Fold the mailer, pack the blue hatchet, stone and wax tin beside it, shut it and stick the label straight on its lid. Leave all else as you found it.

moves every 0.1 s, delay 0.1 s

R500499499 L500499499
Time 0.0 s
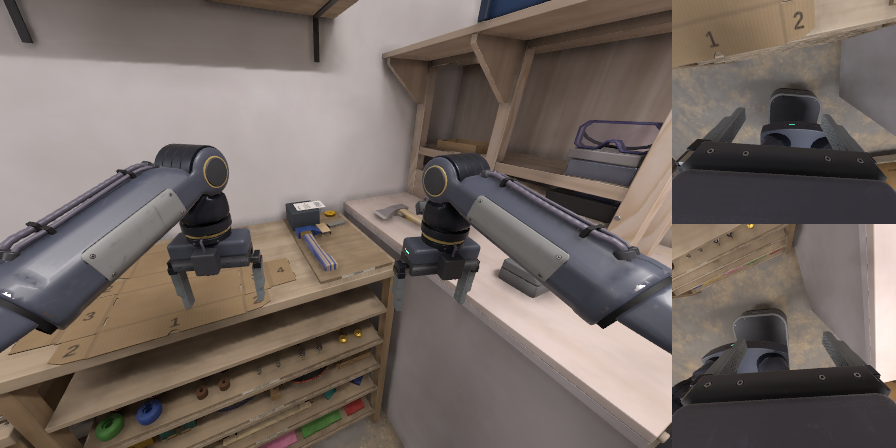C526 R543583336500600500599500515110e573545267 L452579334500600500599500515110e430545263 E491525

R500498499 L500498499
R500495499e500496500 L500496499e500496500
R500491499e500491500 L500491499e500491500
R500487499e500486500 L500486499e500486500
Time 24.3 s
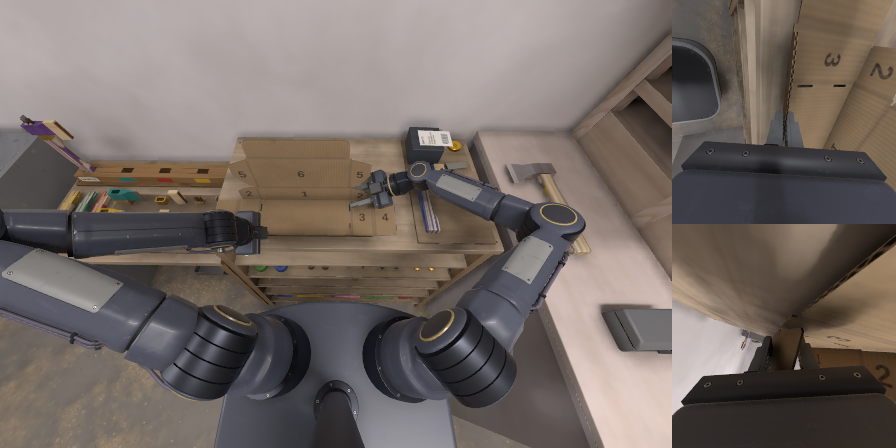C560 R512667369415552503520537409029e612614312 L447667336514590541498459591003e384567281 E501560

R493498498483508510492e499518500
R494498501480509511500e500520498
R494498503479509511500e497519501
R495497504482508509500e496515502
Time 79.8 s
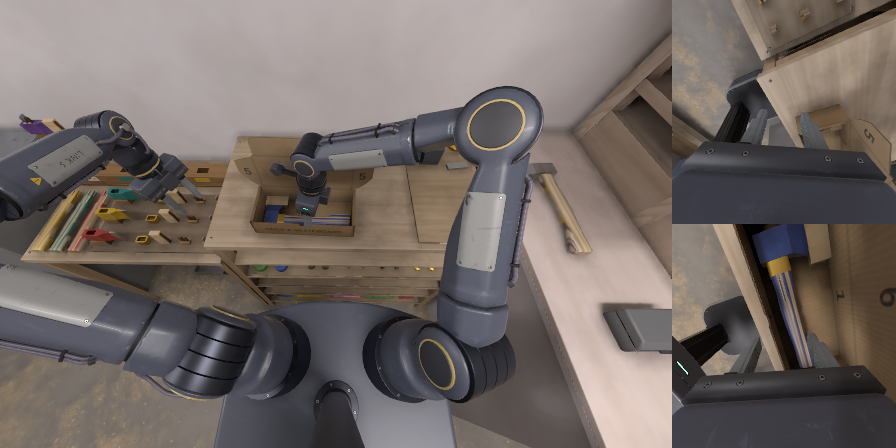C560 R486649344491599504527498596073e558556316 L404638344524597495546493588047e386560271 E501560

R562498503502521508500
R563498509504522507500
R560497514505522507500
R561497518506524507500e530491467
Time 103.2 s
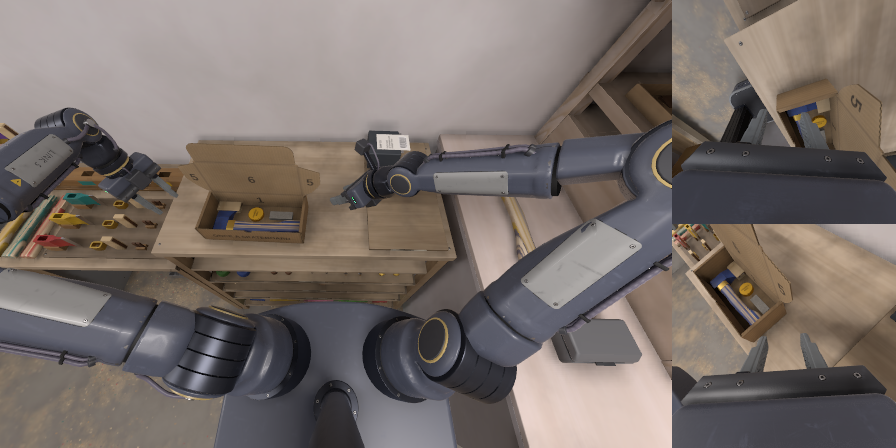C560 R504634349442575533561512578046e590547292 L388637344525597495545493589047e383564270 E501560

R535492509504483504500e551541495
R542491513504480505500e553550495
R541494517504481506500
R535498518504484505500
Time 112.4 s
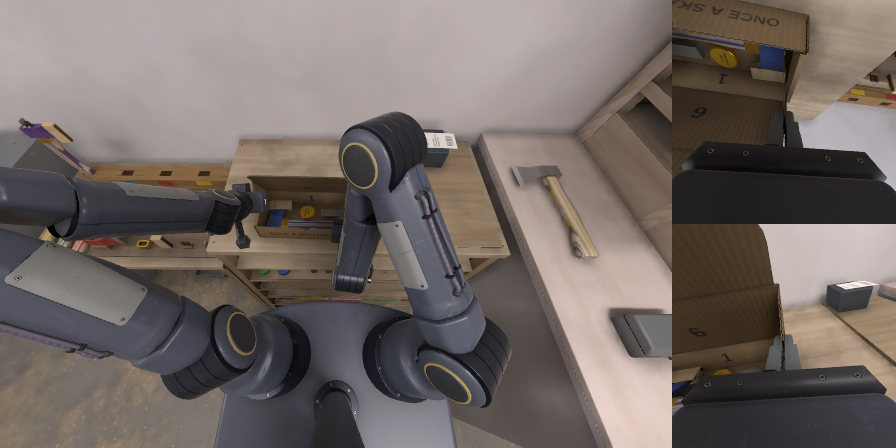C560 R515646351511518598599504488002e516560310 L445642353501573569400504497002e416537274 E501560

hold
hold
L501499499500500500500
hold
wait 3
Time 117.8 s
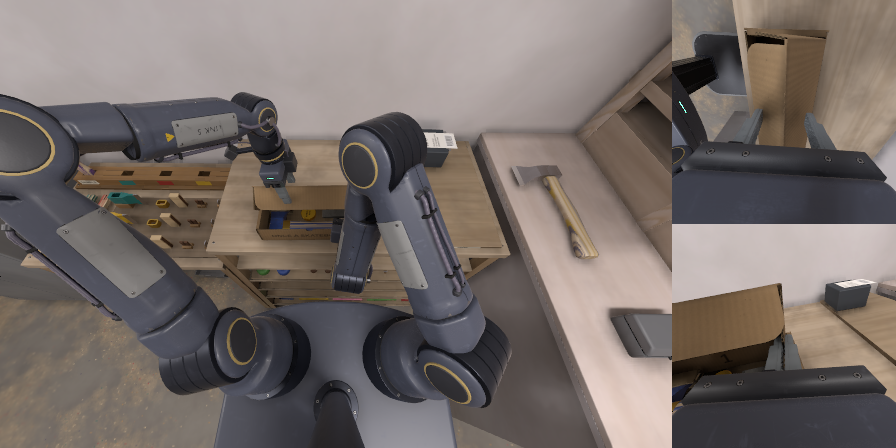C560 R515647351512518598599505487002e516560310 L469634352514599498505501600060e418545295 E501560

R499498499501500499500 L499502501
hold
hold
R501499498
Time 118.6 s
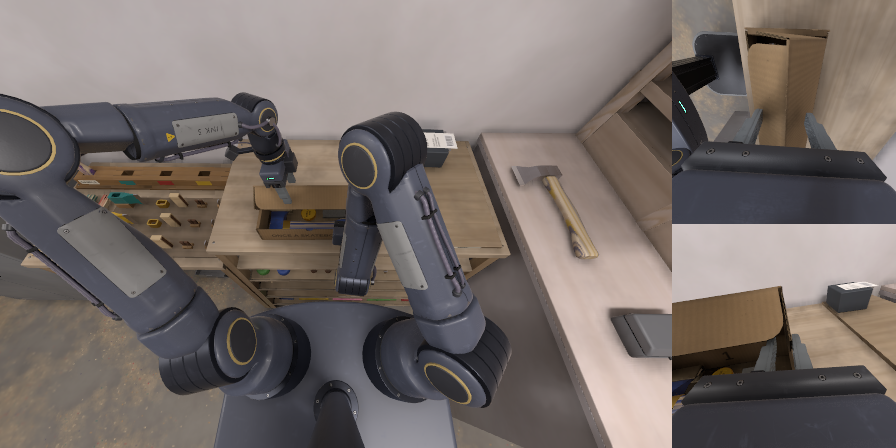C560 R515646349509518598599503490022e516560310 L470634352514599498505501600060e418545295 E501560

R520496479500504499500 L502502499497498500500
R532497486500511500500 L505504497494497500492
R536499493500513500500 L506506496497496501500
R533499497500511501508e506500504 L506508494505496500500
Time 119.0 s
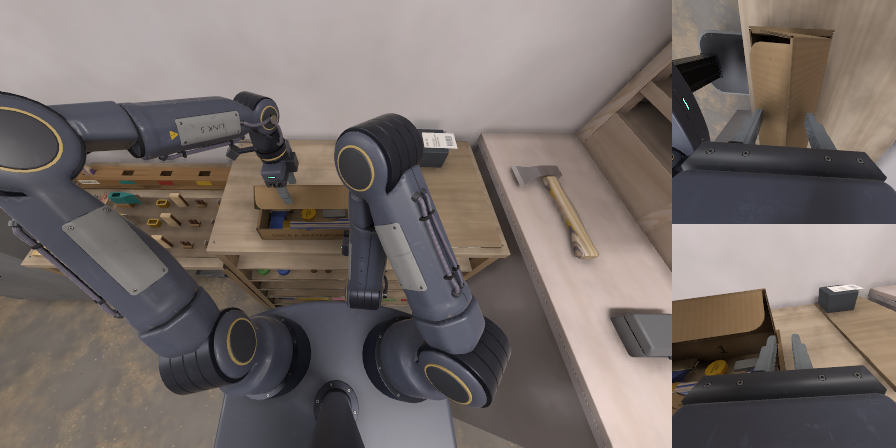C560 R523644341512518598599502488021e515560310 L470634351514599494504506600060e419546298 E501560

R526497503501507505500e511495503 L504510493516495500500
R520494508501503512500 L501512492523496500494
R523492515501501521500 L499512493525496500500
R529489521501500528500 L498511493523496500500
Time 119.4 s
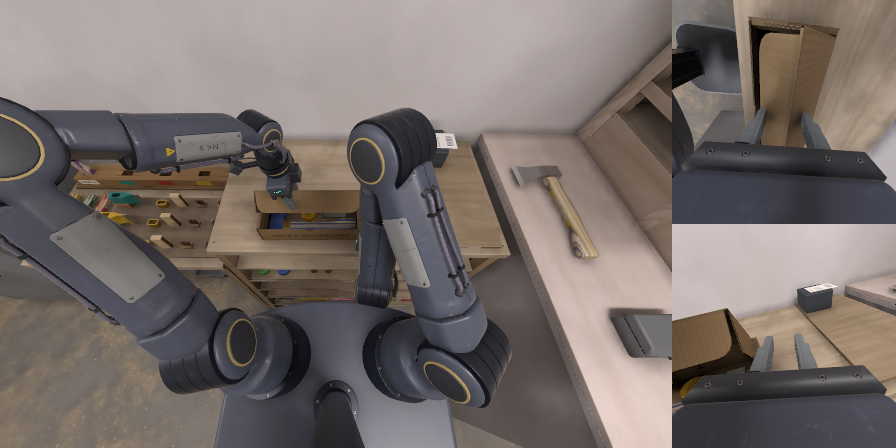C560 R534643342521519596597509477029e521558311 L472638349513598512498488599050e420542290 E501560

R534489525501499531500 L499512494521497501500
R537489525501499531500 L499513494518497501500
R538492523501500527500 L499512494514498500500e519492495
R538495523501500524500 L499511495512498500500e519494499
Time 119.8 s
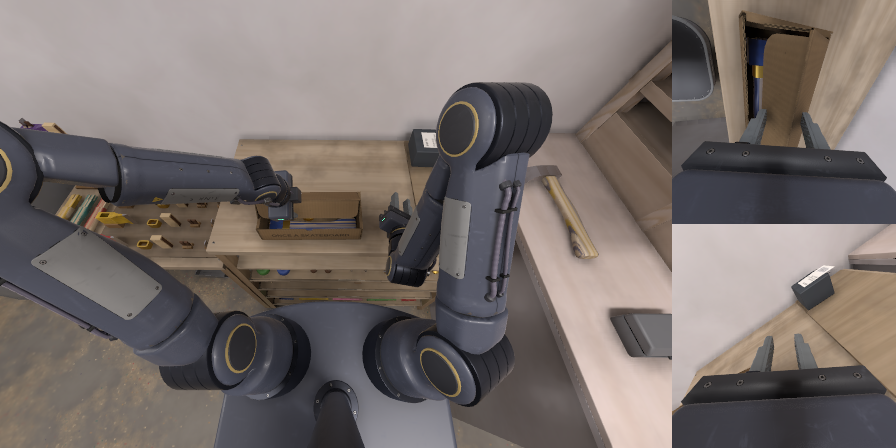C560 R545639351513524596587544477029e550548309 L471643347512591539494461592049e423537282 E501560

R539498523501499523500 L499510495510498500500e513498505
R546497527502499525500 L498510495508498500500e507501510
R551497529502499526500 L499509496504499500500e505502510
R551498529501499526500 L499507497498500500500e505501506
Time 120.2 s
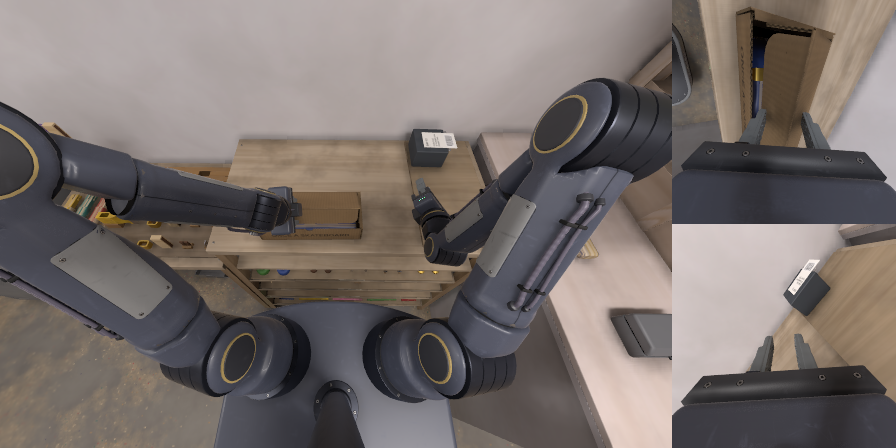C560 R565637363503525597562576479029e573545301 L471647344511583554492446584050e429535283 E501560

R549500528500499524500 L499506498493500501500e505499502
R545502527501500519500 L499504499490501501500e503500502
R542504526501500516500 L499503499488501502500e497502505
R543505528501500516500 L499501499487501503500
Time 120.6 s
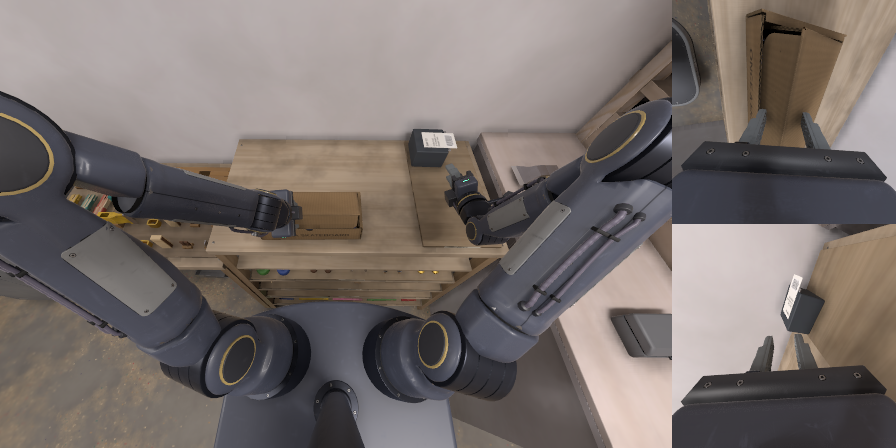C560 R585638375494523597534592480029e586548298 L471650343511587548493452588050e430535284 E501560

R545506530500500517500 L499501497486501505518
R537512533500500515500 L499503493485502504500
R527517536501500513500 L500505490482502502529
R511521537501500509500e507534527 L500507489482502500500
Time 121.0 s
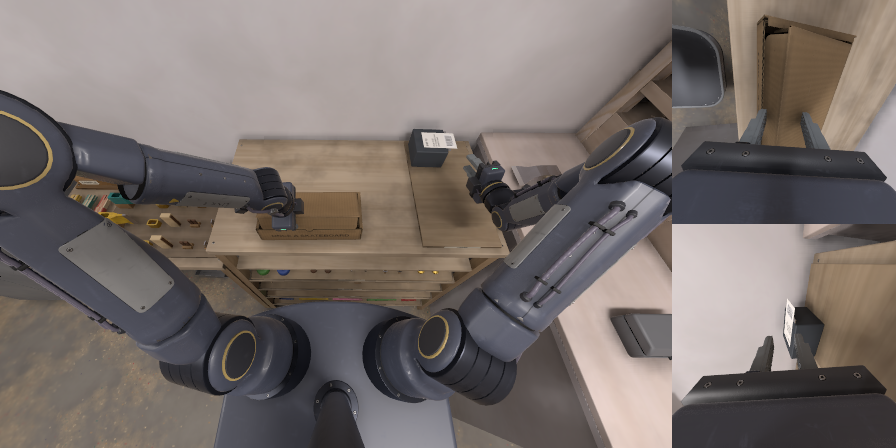C560 R603641388489521597512597480029e595558302 L471650342507595531497469595049e428537287 E501560

R502522536500500506500e501532527 L500509488483501500500
R496516527500500503500 L499511492486501500500
R495509518 L499513495488501500500
R496503509 L499513497491501499500
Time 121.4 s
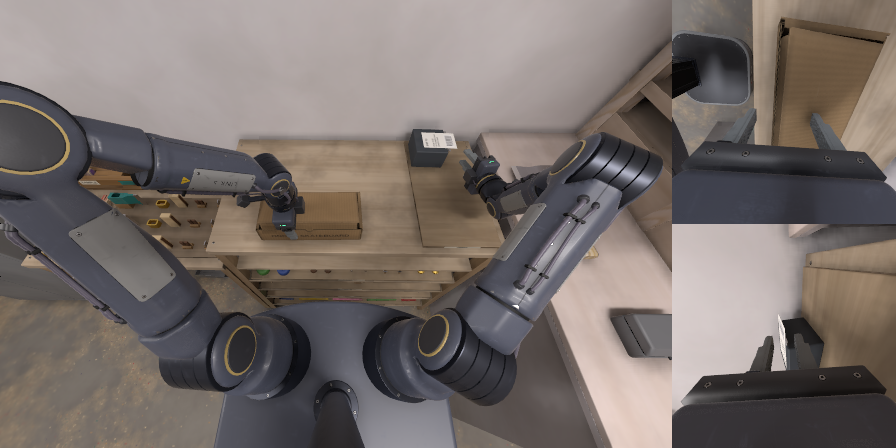C560 R607650402486519597503598481029e597570311 L471653338506599510498490600078e425541293 E501560

R498500503 L499509498494501499500
L499498499
R499499499 L496486501499500499460
L487474508504501495460
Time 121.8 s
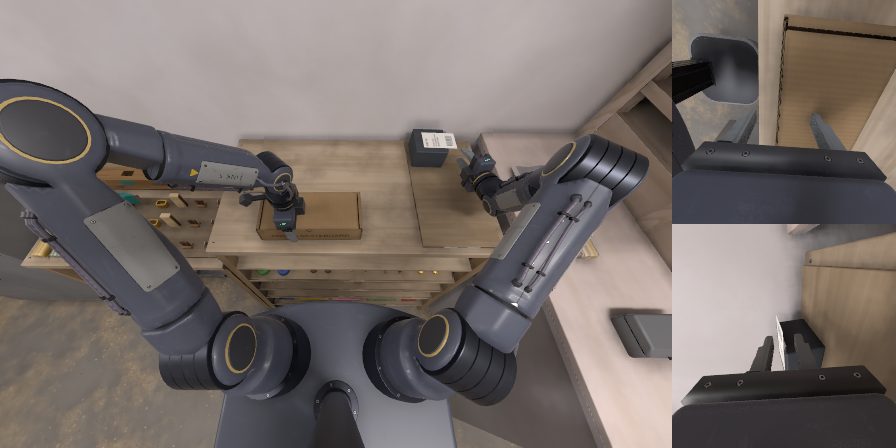C560 R606651405487519597502598481029e596572312 L471656337507600501499499600078e424544298 E501560

L476466516509502490460
L464464524514504485500
L459467527517505482460
L465476523515504485460e475503468
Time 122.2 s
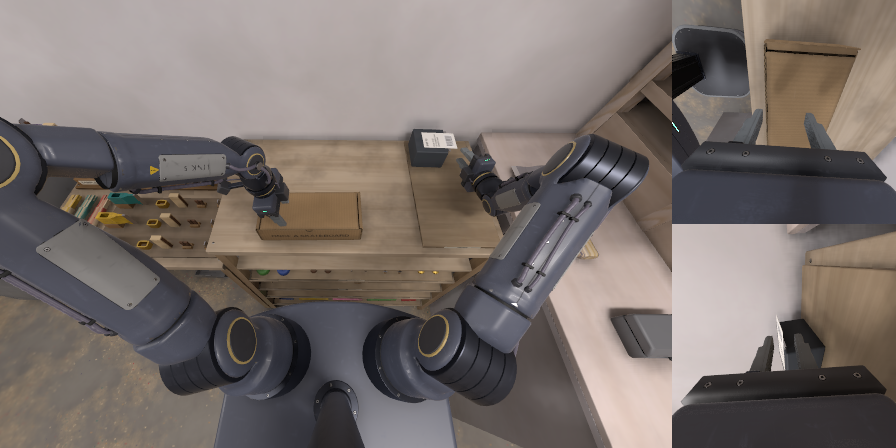C560 R606651405487519597502598481029e596572313 L462643343520597512502488599053e416540283 E501560

L475483517511502490468e474510481
L485489510506501494500e478510490
hold
R500499499
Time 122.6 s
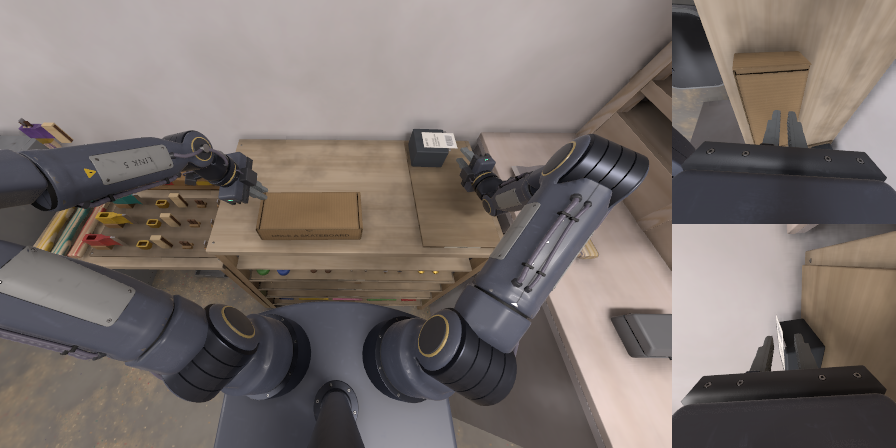C560 R606651405487519597502598481029e596572313 L452636351535590526502472596010e406542273 E501560

hold
hold
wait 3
L498500499
L498500498
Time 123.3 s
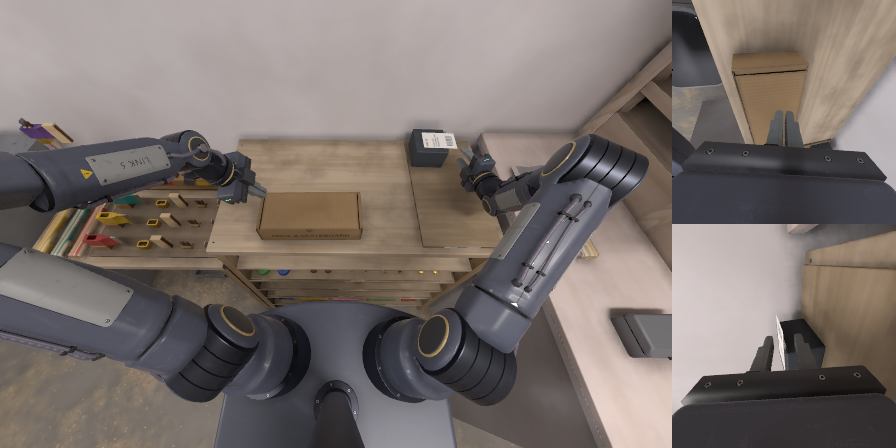C560 R606651405487519597502598481029e596572313 L451635351536589526502471596003e406542273 E501560

hold
hold
hold
R499500505
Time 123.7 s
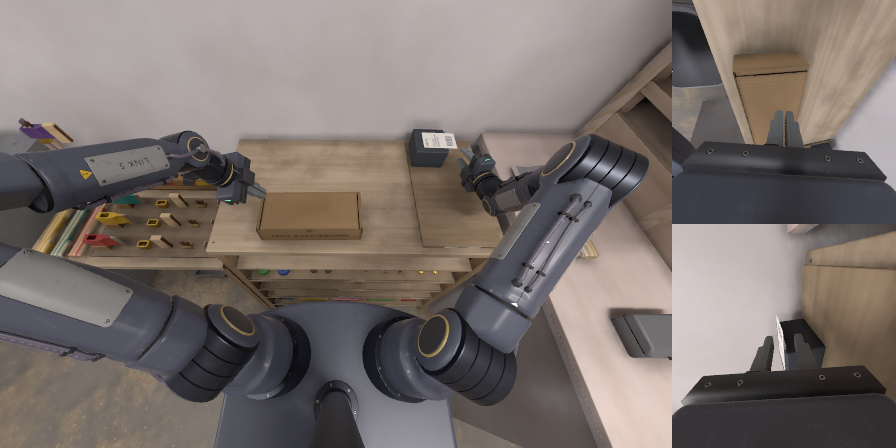C560 R606651405487519597502598481029e596572313 L451636351536589526502471596003e406542273 E501560

R498500512
R497501517
R498501520
R498501519
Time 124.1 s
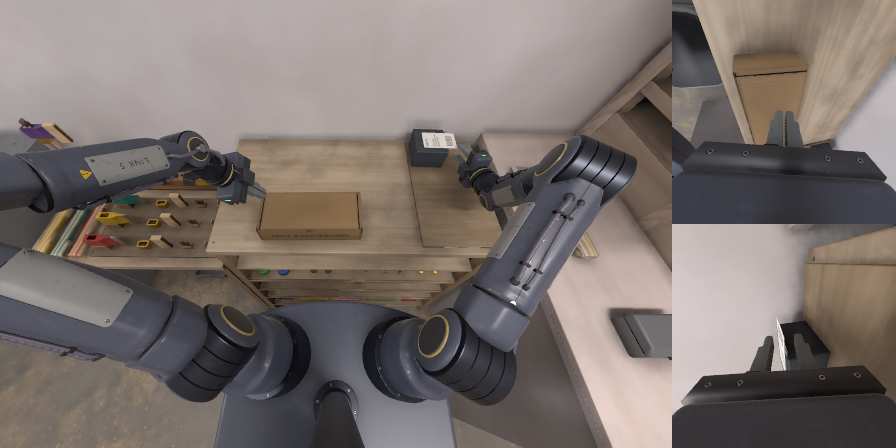C560 R605652411486519597503598481029e596574314 L451636351536589526502471596003e406542273 E501560

R497500517
R497499513
R498499510
R499499505
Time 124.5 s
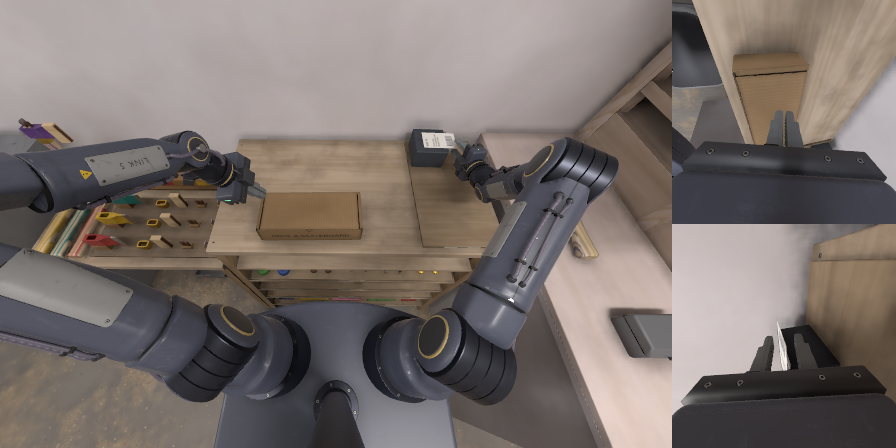C560 R604652418487519597502598481029e594577317 L451636351536589526502471596003e406542273 E501560

hold
R500499499
R500499499501500500470
hold
hold
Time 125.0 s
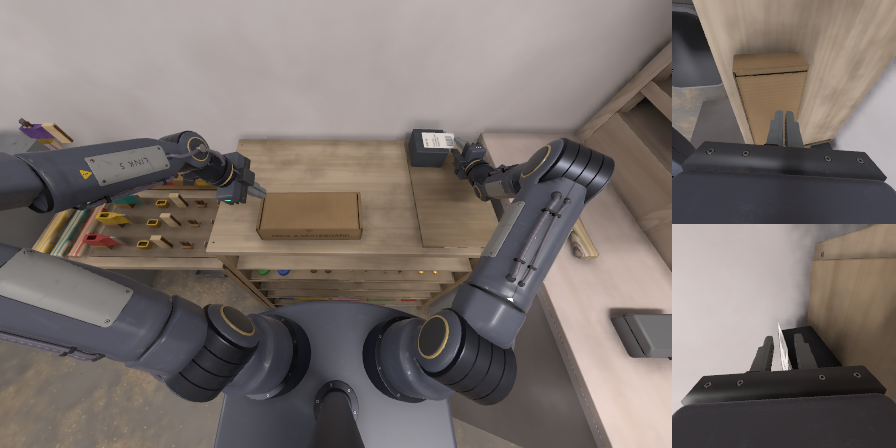C560 R604652419487519597502598482029e594578318 L451636351536589526502471596003e406542273 E501560

hold
hold
hold
hold
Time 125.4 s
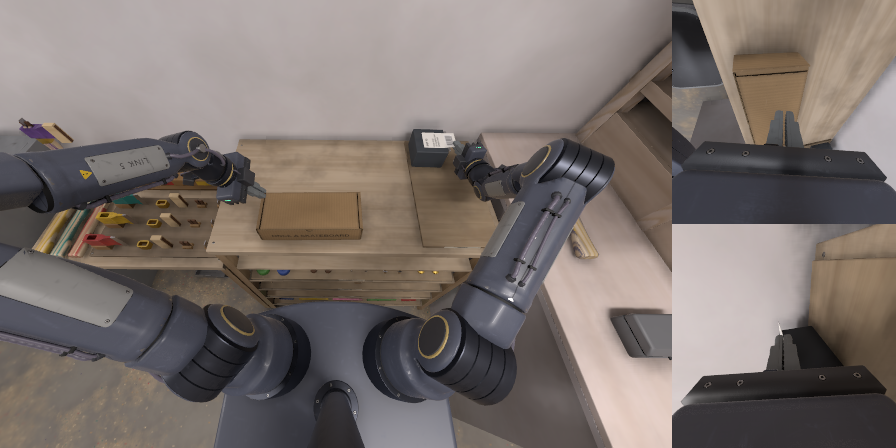C560 R604652419487518597502598482000e594578318 L451636351536589526502471596003e406542273 E501560

hold
R499497499499500499500
R499493499
R498487499
R497483499
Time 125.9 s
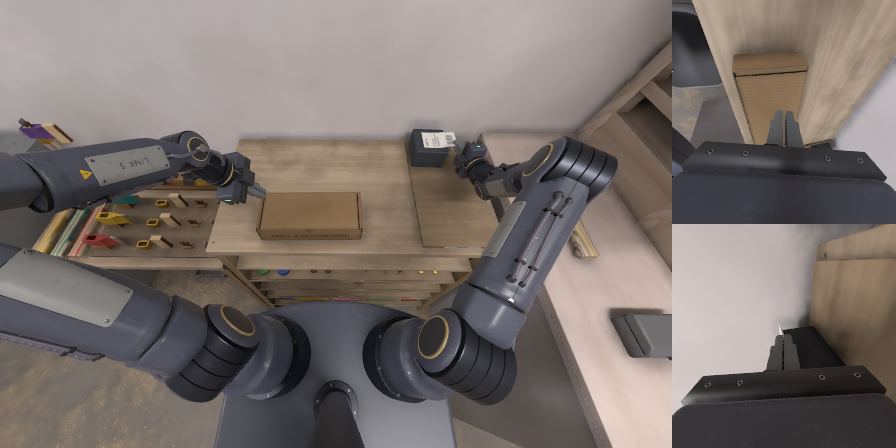C560 R604650419487519597503598481000e594577317 L451636351536589526502471596003e406542273 E501560

R495478499
R494475498e492482494
R485478492
R475482485
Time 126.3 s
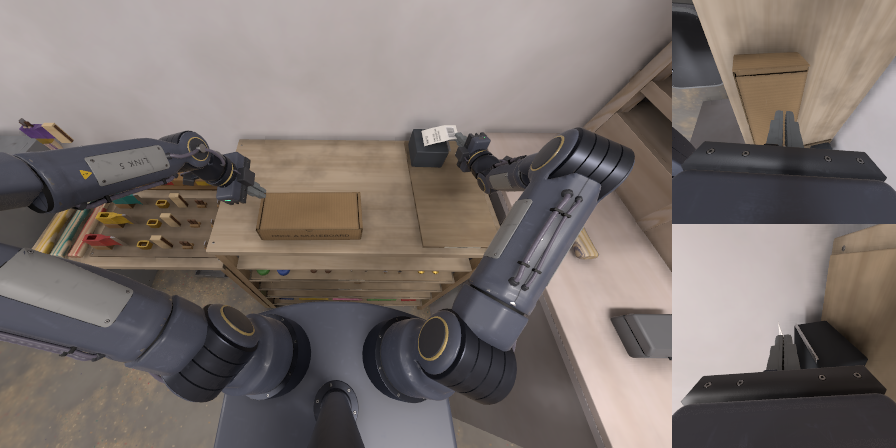C560 R602642418487519597503598481000e592571315 L451636351536589526502471596003e406542273 E501560

R460489475
R449494467500499500500
R444498463
R444498462e480482494
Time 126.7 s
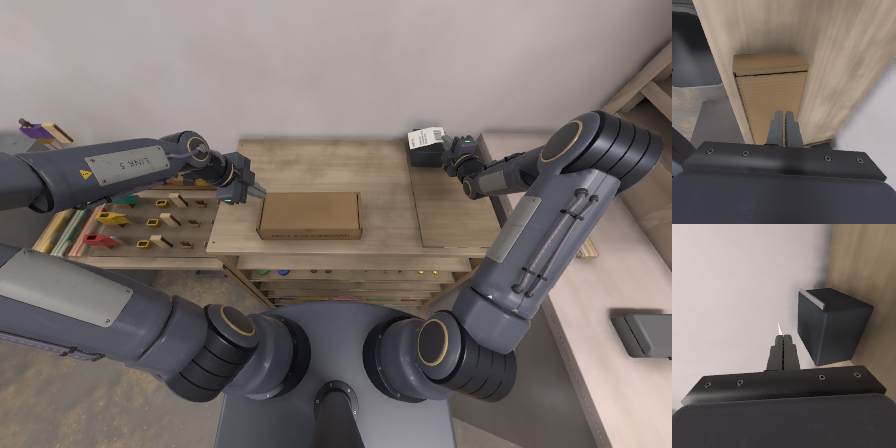C560 R587638409487519597503598481000e587561310 L451636351536589526502471596003e406542273 E501560

R443498462501499500500e478484496
R443498462e478487498
R444498463500499500500e478489499
R443498462e477491501
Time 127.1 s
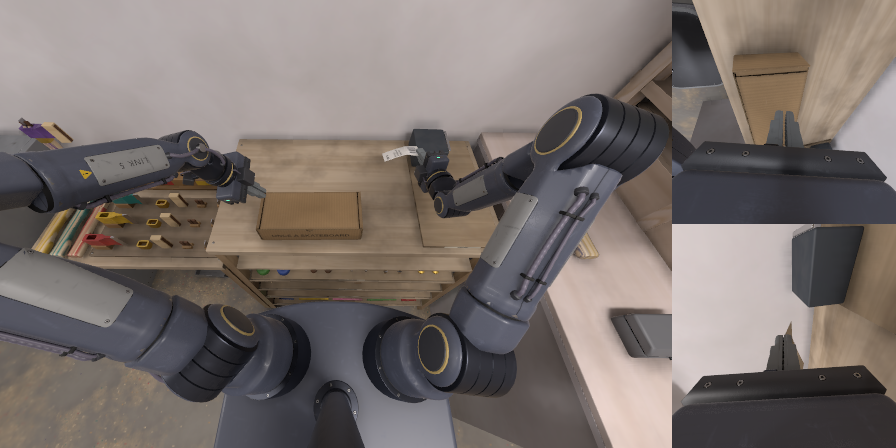C560 R561637392486519597503598482000e579554308 L451635351536589526502471596003e406542273 E501560

R443498462500499500500e475494504
R444499462e471497506
R447499464500499500500e469499508
R447499465e466501509
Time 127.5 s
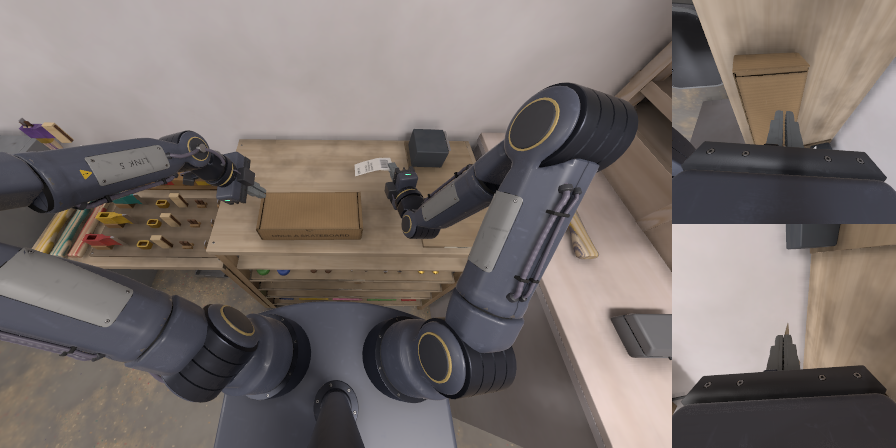C560 R541637379485519597503598481000e568550309 L451636351536589526502471596003e406542273 E501560

R455500470e467504510
R462503474e468507510
R465504476e469508509
R466504476500499501500e468509508
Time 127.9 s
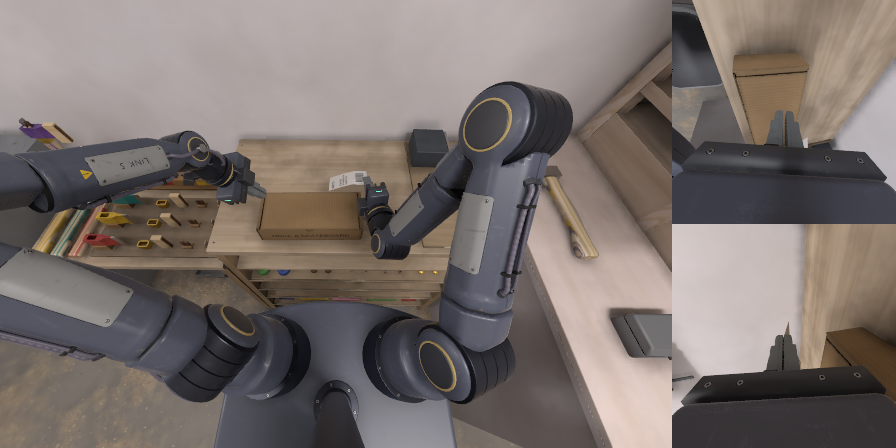C560 R520638365484519597504598481000e555552313 L451636351536589526502471596003e406542273 E501560

R468503477
R468503478
R467504478
R468504478
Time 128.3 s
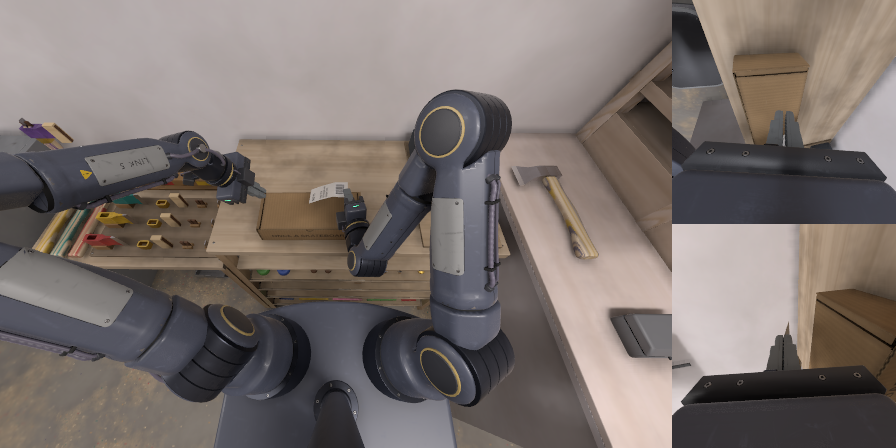C560 R506639355483519597503598481000e542555316 L451636351536589526502471596003e406543273 E501560

R474503481
R482502487
R490501492
R495500496
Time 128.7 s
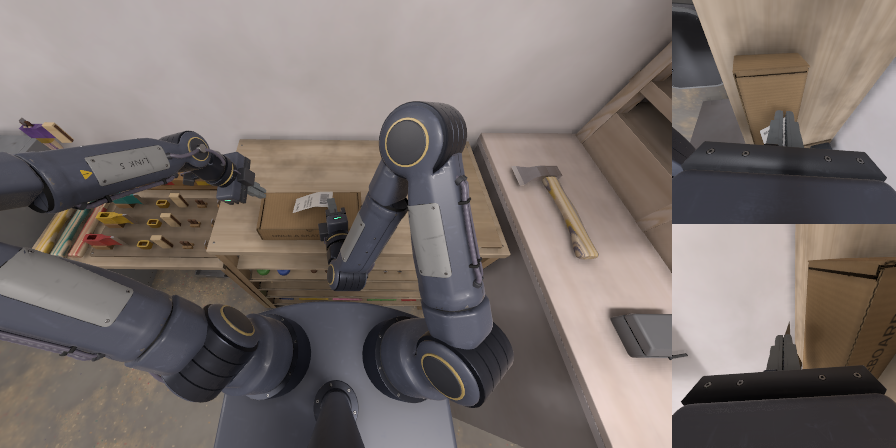C560 R496641349483519597503598481000e530559316 L451636351536589526502471596003e406543273 E501560

hold
hold
hold
hold
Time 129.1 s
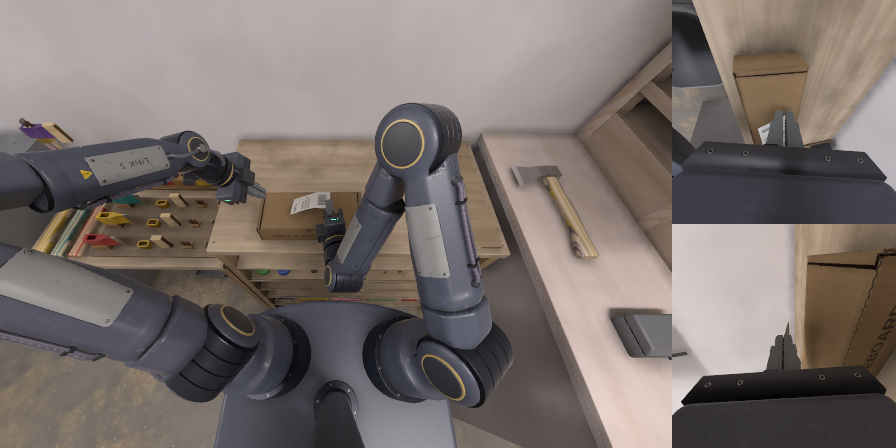C560 R495641348483519597503598481000e529559316 L451636351536589526502471596003e406543273 E501560

hold
R502499499
hold
R502500499
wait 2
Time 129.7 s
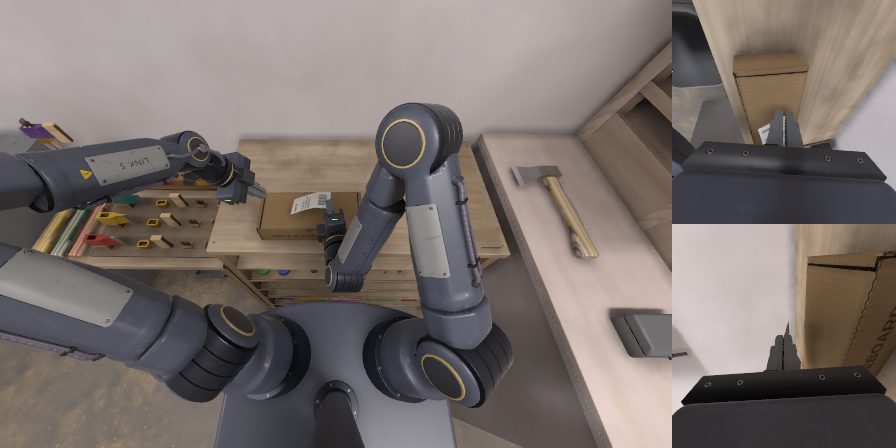C560 R496641348483519597503598481000e529559316 L451636351536589526502471596003e406543273 E501560

R501504499 L513499500494500504500e498506515
R501510498 L525500502487500508500e498513534
R502517498500499500500 L537500505480500512500e504520555
R502520498 L543499505476499514500
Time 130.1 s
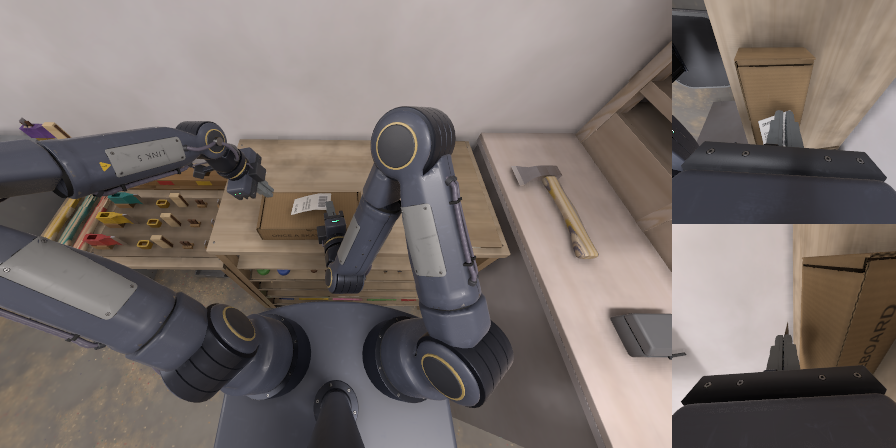C560 R496644348483519597503598481000e528561317 L457636352530594515504483599003e406545279 E501560

R502518498 L546499504475498516500
R501514498 L543502503476499515500
R501510498 L526514502482499511500
R500506499 L507528501491499506500
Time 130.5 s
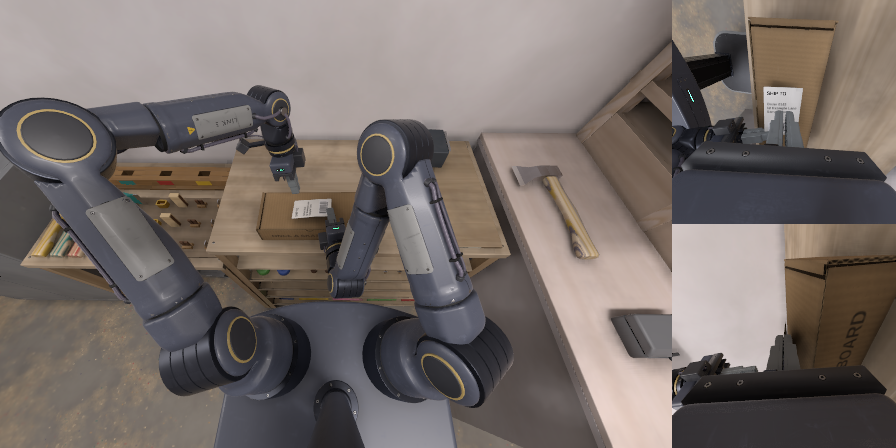C560 R496651348482519597503598481000e523569320 L475637354510598481502519598003e417555307 E501560

R500503498 L495535500496500502500
R500500499 L493534500
L494528500
L497521499501500500500
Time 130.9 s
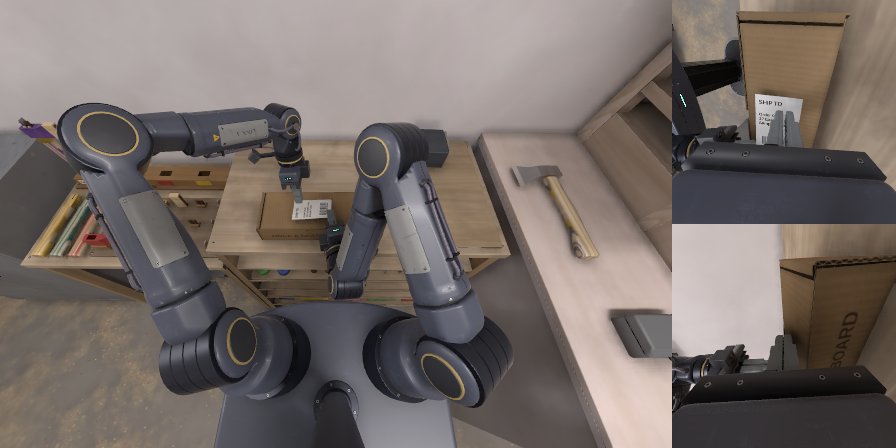C560 R496652348482519597503598481000e522571321 L473650355507597475501525597003e420563316 E501560

L500514498
R500499499501500500512 L501509499
hold
R501500499500500500500 L500503499
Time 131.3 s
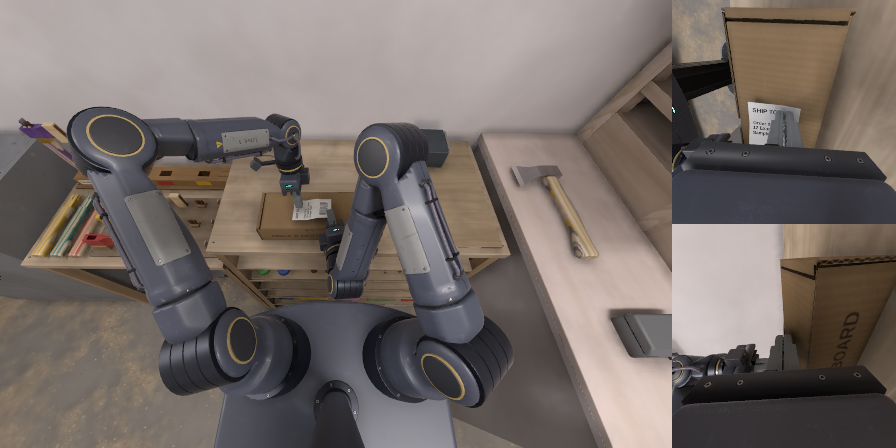C560 R496652348482519597503598481000e522571321 L473655355507597476501524597002e419565318 E501560

hold
hold
hold
R500499499
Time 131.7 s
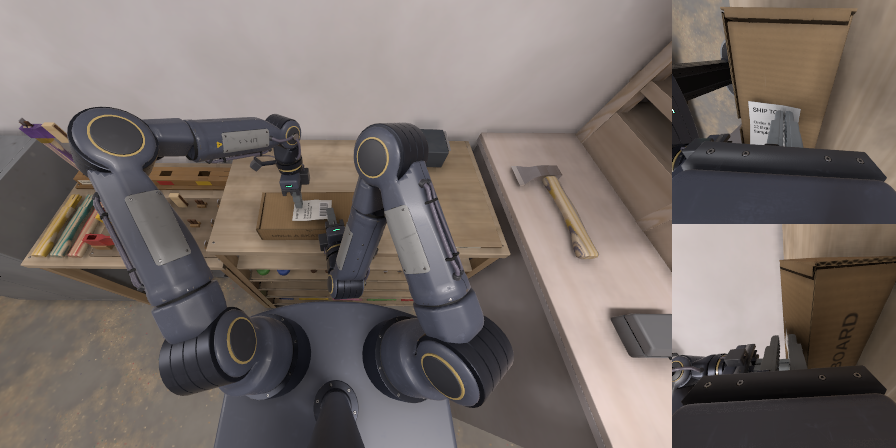C560 R496652348483519597504598481012e522571322 L473656355507597476501524597002e419565318 E501560

hold
hold
hold
hold
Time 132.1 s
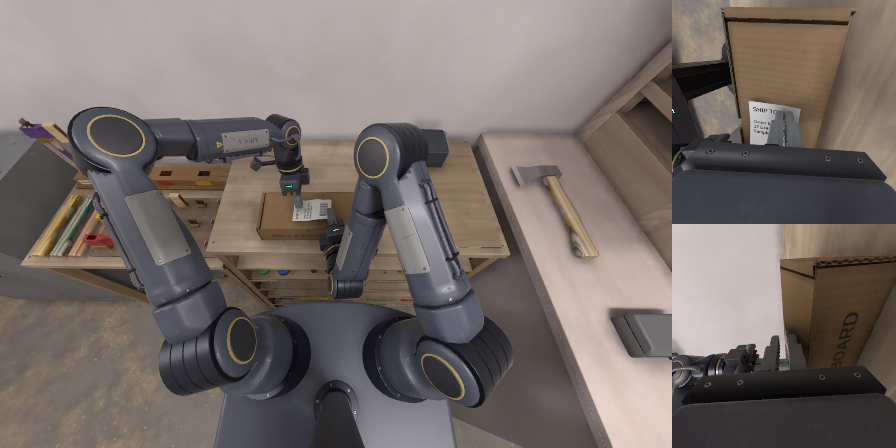C560 R496652348482519597504598481012e522571322 L473656355507597476501524597002e419565318 E501560

R500499499
hold
hold
hold
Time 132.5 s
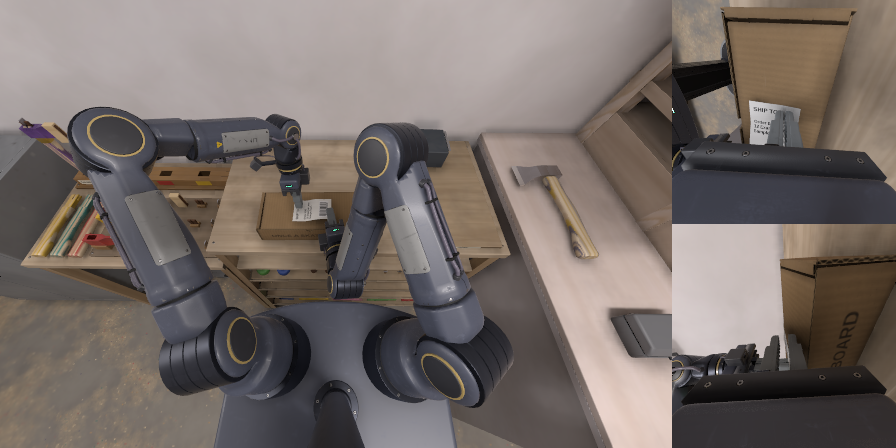C560 R496652348482519597504598481012e522571322 L473656355507597476501524597002e419565318 E501560

hold
R503498499
R507497499
R515497498
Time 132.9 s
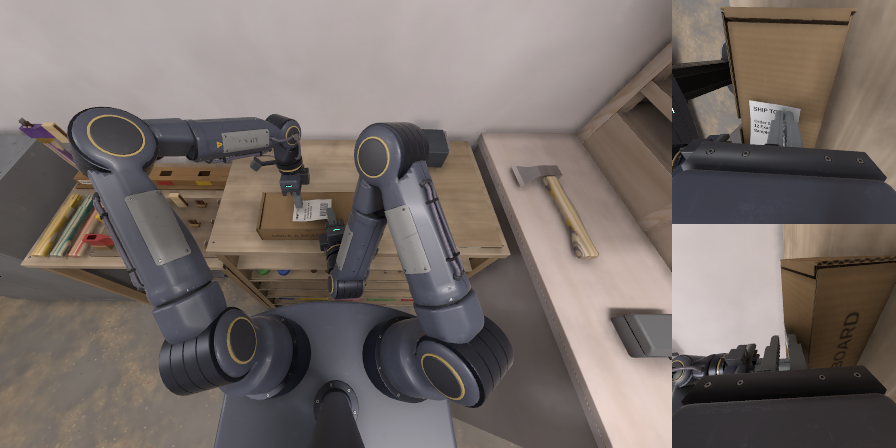C560 R496652348482519597503598481012e522571321 L473656355507597476501524597002e419565318 E501560

R521496496
R531494494
R539491494500500500528
R543484501 L500498498
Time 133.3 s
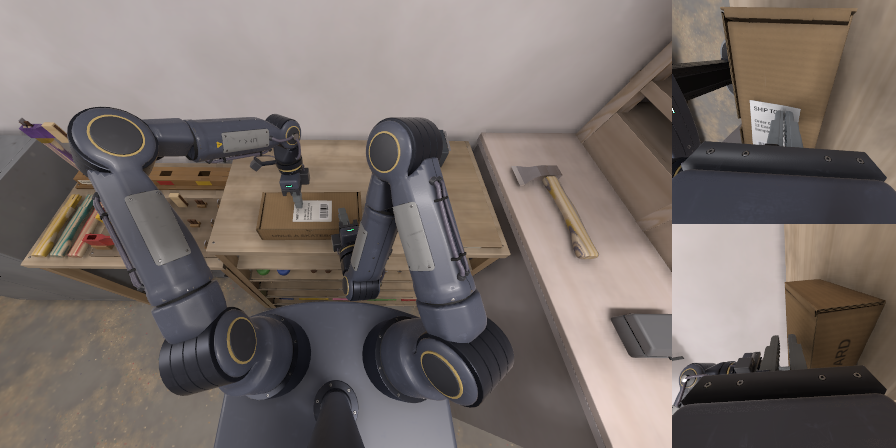C560 R507650346482519597504598481012e527569322 L473656355507597476501524597002e419565318 E501560

R543478509e541468488 L500494496
R536476513e540464480 L501493485
R527478510e534468478 L502494476
R514486505e521481486 L502499479
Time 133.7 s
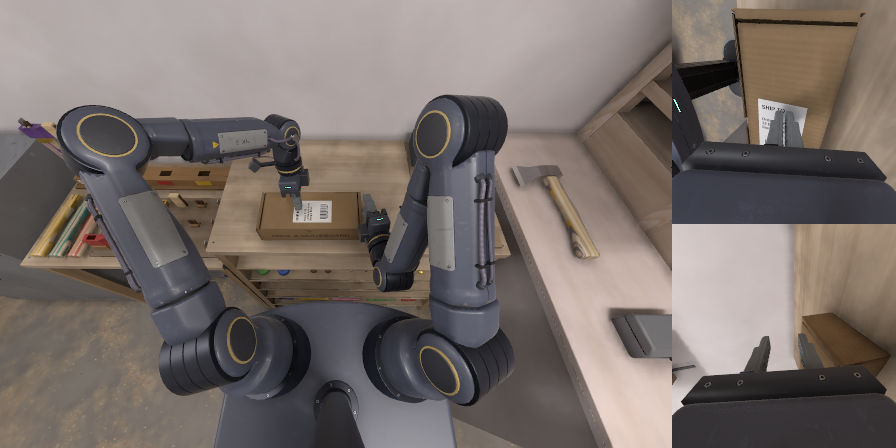C560 R523641350482519597503598481040e542558318 L473654351507597476501524597003e419564316 E501560

R505494502e509492494 L501504488
Re501499500 L500509495
L500510498
R500499499
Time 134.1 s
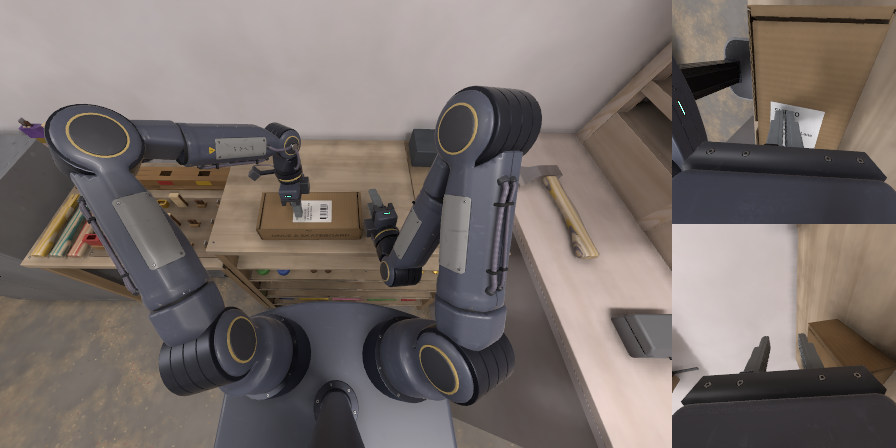C560 R525639351482519597504598481040e548553314 L473656347507597476501524597003e418562314 E501560

hold
L501498499
L504492500
L517491506
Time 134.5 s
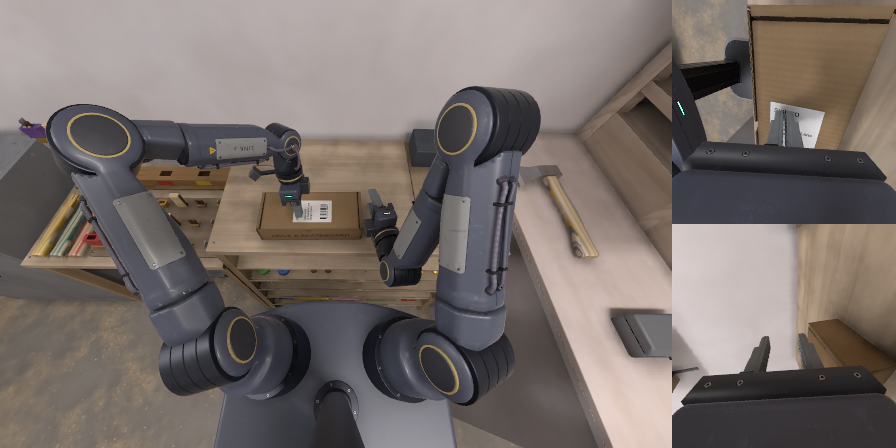C560 R525639351482519597504598481040e548553314 L473655347507597476501524597003e418562315 E501560

L528494511
L525500510
L513505505
L504508501
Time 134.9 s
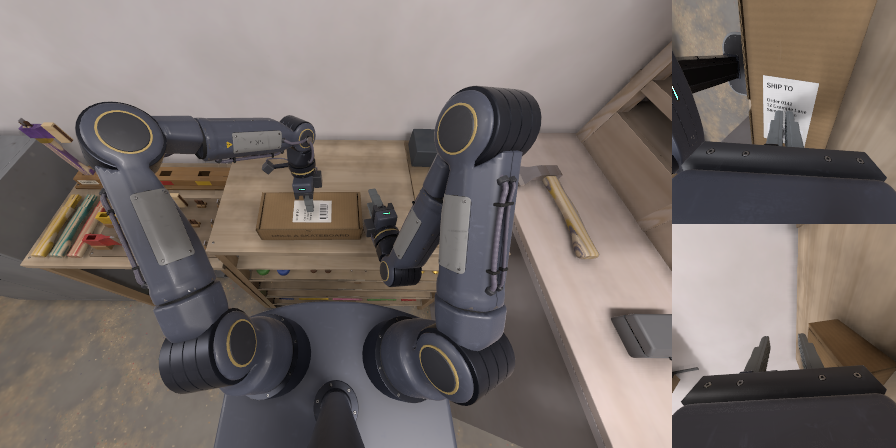C560 R525639351482519597503598481040e547553314 L482654351507597476501524597003e423564319 E501560

L501509500
hold
L500504499
L501499498
L504494497
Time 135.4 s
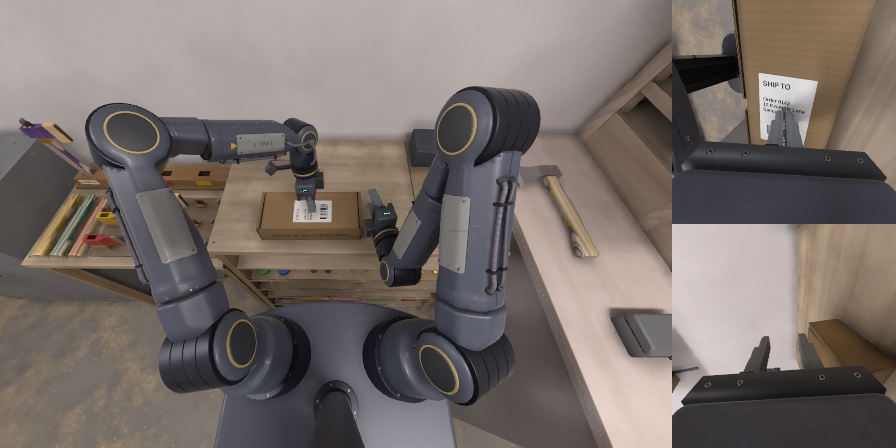C560 R525639351482519597504598481040e547553315 L483656352507597476501524597002e424565321 E501560

L517492492
L527494487
R501499498 L524499488
L514505493
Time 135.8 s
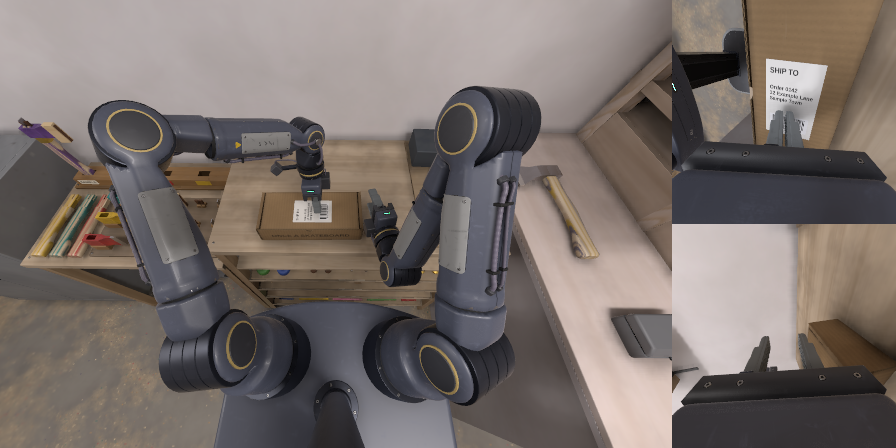C560 R525639351482519597504598481040e548553314 L489654349507597476501524597003e427564320 E501560

L505508497
L502509498
L500505499
hold
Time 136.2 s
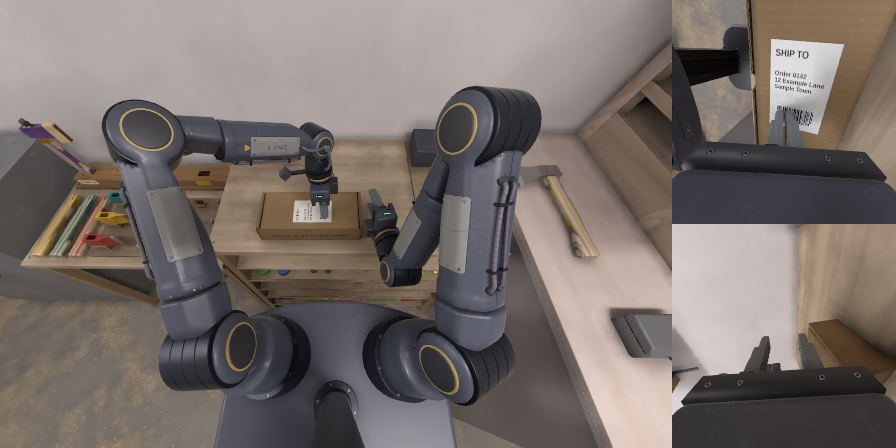C560 R525639351482519597504598481040e548553314 L492656347507597476501524597002e429565322 E501560

L500498499
L500492502
L500490513
L500493523
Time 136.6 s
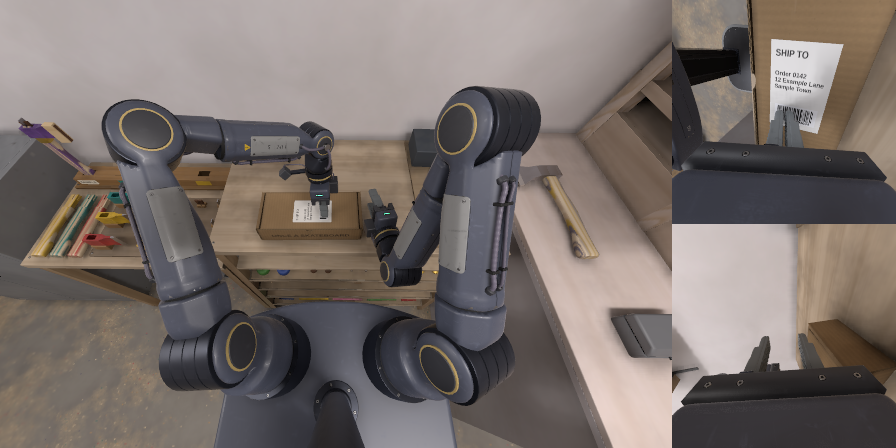C560 R525639351482519597504598481040e547553314 L492655348507597476501524597003e429565322 E501560

L500500520
L500506511
L500508503
L500509501
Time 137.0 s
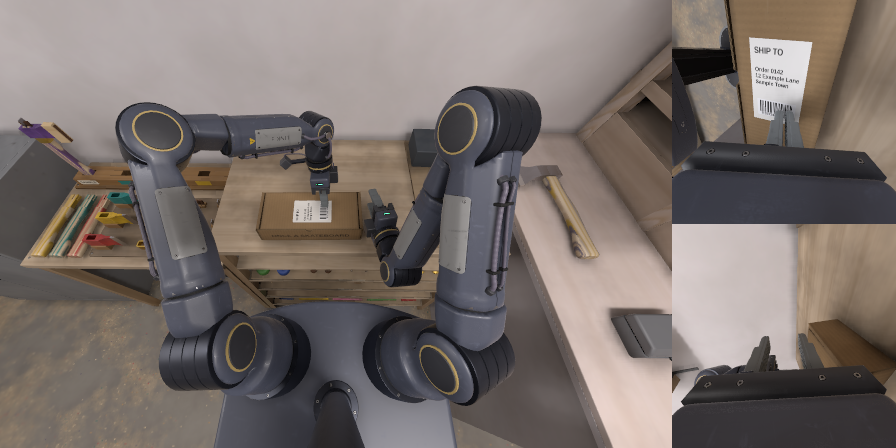C560 R525639351482519597504598481040e547553314 L492654355507597476501524597003e431568324 E501560

hold
hold
hold
hold
